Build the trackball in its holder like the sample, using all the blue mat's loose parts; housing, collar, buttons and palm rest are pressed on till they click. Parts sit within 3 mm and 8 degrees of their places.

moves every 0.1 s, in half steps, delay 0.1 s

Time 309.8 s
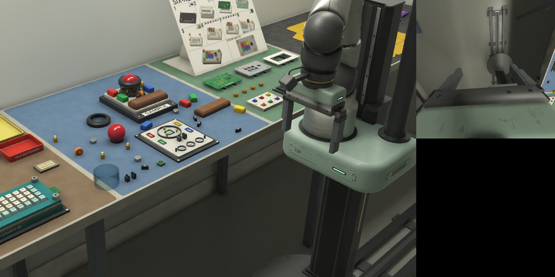C530 R560647502500600500430500571110e588561584

hold
R498500500
R495502503500502500500
R485504506500504500500
R472506511500506500500
R461508518500510500500
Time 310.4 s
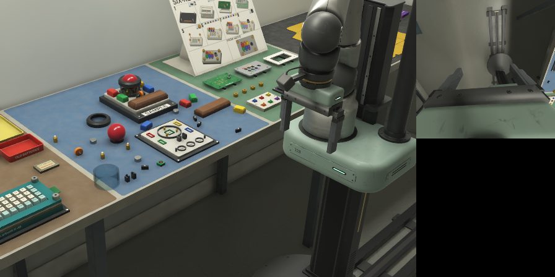C530 R559647503500600500431500572110e588561584

R454510521500514500500
R445514528500516500500
R435516536500518500500
R428518544500518500500
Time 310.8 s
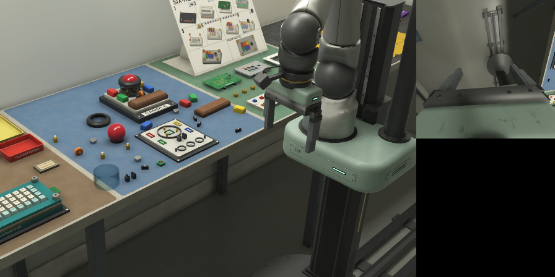C530 R548649507500600500438500579110e586561584

R424518553500522500500e480500511
R420520560500524500500e477500514
R416522572500526500500e480500513
R418524579500528502500e482500512
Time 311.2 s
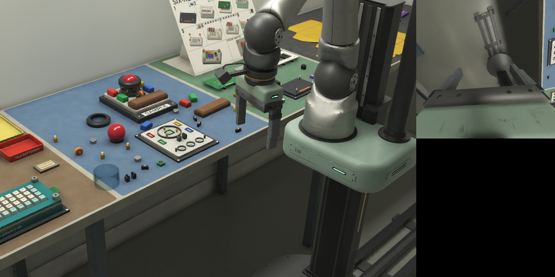C530 R531654519501600500452500588110e582561586

R421524591500530502500e481500517
R423526601500530500500e482500519
R429526608500532500500e482502519
R435526616500532500500e482502521
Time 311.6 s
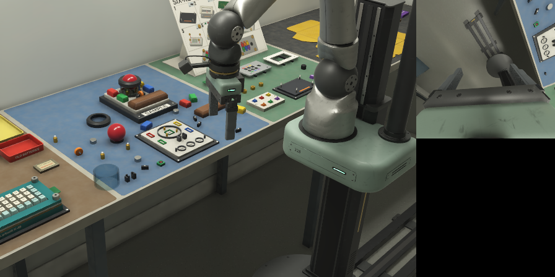C530 R514659539500600500473500596110e578561590

R443526623500532500500e485500522
R452528627502534501500e485500524
R463528630502534501500e488500528
R474526632500534500500e490500527
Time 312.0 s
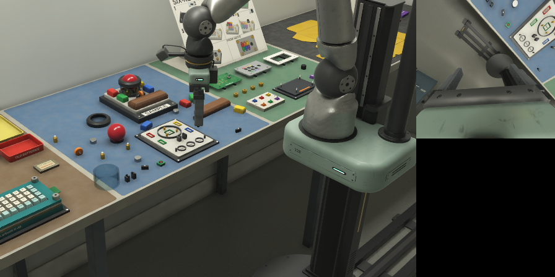C530 R501665566500600500499500600110e574561595

R486526631500534500500e492500529
R496526629502534500500e494502528
R505526624502532500500e496502528
R512524618500530502500e498500527
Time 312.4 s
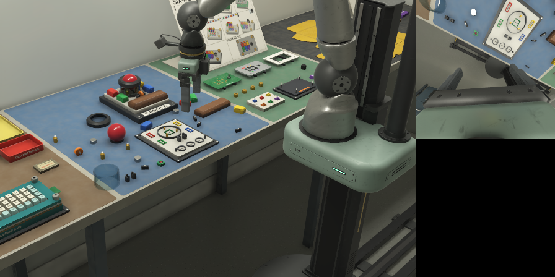C530 R497671595500600500525500597110e572562601

R521522612500530502500e500498527
R527520605502528500500e502500526
R531520595502526500500e502502524
R533516587500526500500e503500522
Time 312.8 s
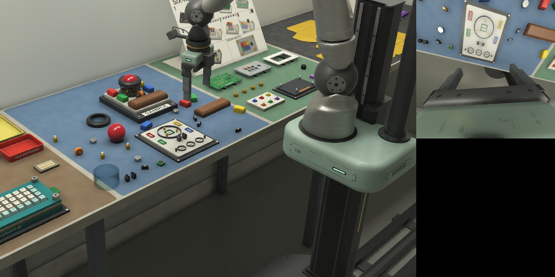C530 R502676621500600500546500589110e572562607

R537516577500524500500e505500519
R537514567502520500500e504500517
R534512558502518500500e506500517
R532512548500516500500
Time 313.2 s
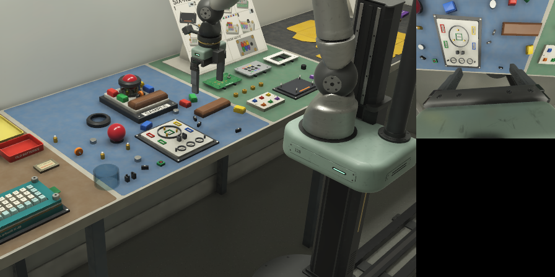C530 R510680638500600500562500579110e572562612

R526510541500512500500
R522506532502510500500
R518504522502508500500
R512504514500506500500
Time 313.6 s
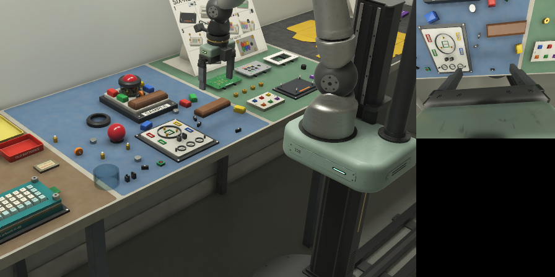C530 R516682647500600500569500572110e573562614

R505502505
hold
R500500500
hold
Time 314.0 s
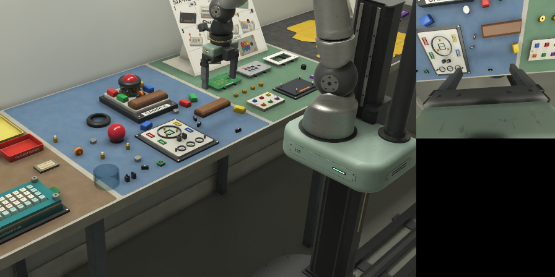C530 R517683649500600500571500570110e574562615

hold
B502500500
B510500500
B523500500
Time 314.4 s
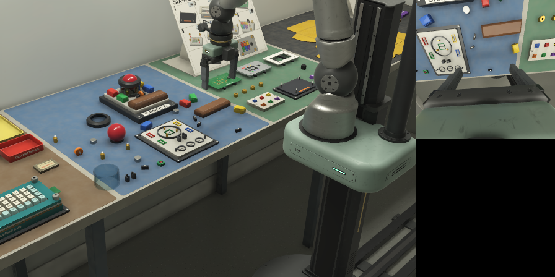C530 R517683649500600500571500570110e573562614

B535500500
B545500500
B553500500
B559500500
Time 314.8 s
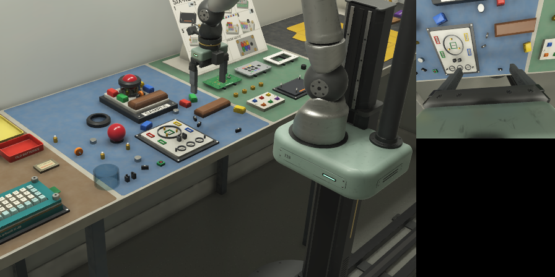C530 R507683639500600500571500570110e563562605

B562500500
B563500500
B560500500
B556500500
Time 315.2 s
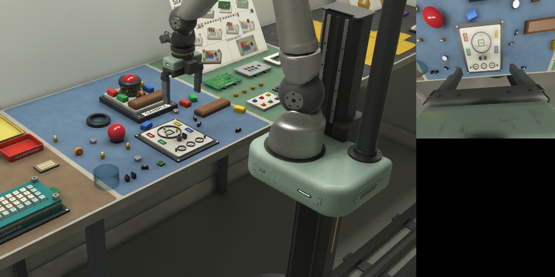C530 R488683620500600500571500570110e544562585

B549500500
B541500500
B530500500
B518500500
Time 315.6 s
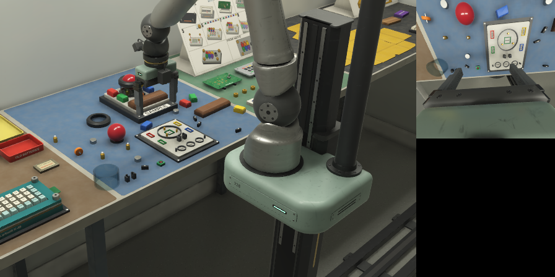C530 R471683604500600500571500570110e528562570

hold
hold
hold
hold
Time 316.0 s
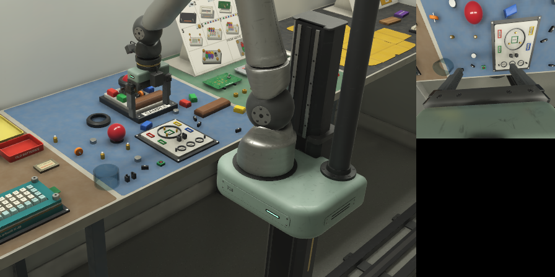C530 R468683601500600500571500570110e524562566

hold
hold
R500506500
R500518500e500518500
R500534500e502536500
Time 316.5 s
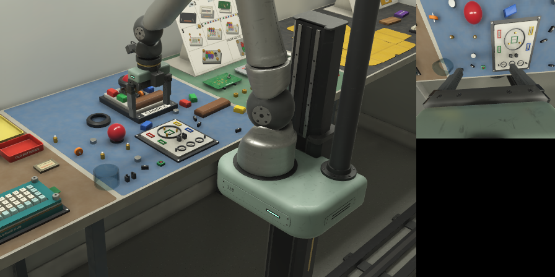C530 R468683601500600500571500570110e524562567

R500544500e500544500
R500552500e493544504
R500548500e495542503
R500540500e500540500
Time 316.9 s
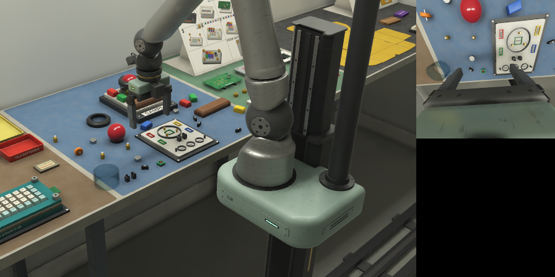C530 R468693601500600500571500570110e523571567

R500538500e501540498
R500536500e503540497
R500524500e509536496
hold
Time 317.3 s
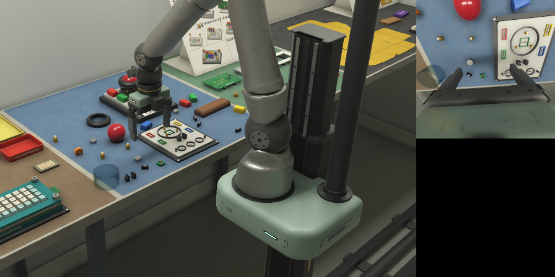C530 R468702601500600500571500570110e523580567

hold
hold
hold
R500502500
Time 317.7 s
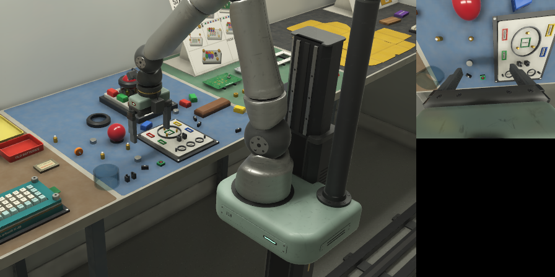C530 R468703601500600500571500570110e525582566

R498504499500500500460
R494512491500500500460
R485520481500500500460
R469530466500500500460
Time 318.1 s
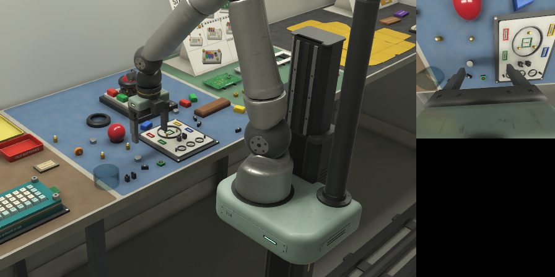C530 R468704600500600500571500570080e523582567

R461536458500500500463
R467532467
R481524480
R492512492
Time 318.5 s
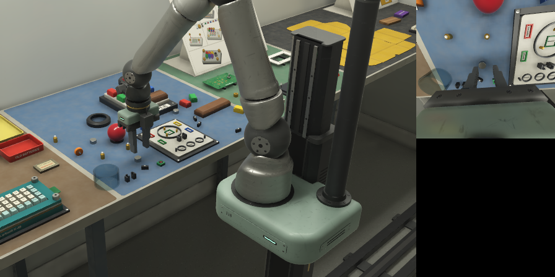C530 R461711593500600500571500570033e516585568

hold
hold
hold
R500502500
R502508500
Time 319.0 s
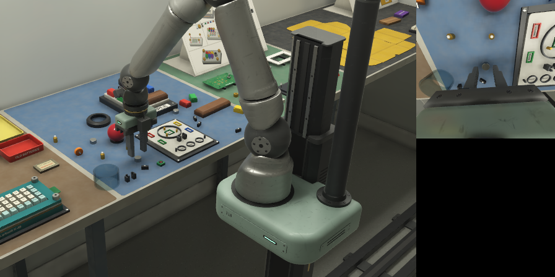C530 R460712592500600500571500570033e514585568

R502516500
R500520500
R500520500
R500516500
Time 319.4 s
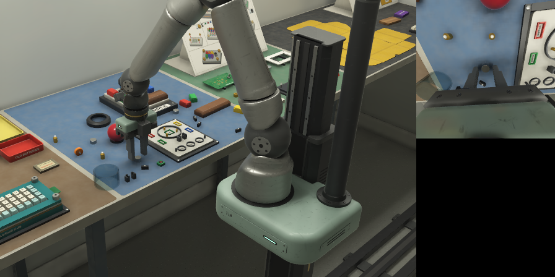C530 R460716592500600500571500570033e512586569

R500510500
hold
hold
hold
R500500500500500500481
